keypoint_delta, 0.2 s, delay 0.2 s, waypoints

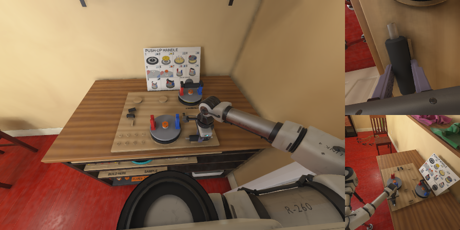R 141 530 314, 0 100 0, -7 0 100, 31. Base. Head -4 49. Camera 569, 0 75 66, 100 0 0

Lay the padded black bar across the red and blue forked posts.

R499488500500500506500500494 B499500500
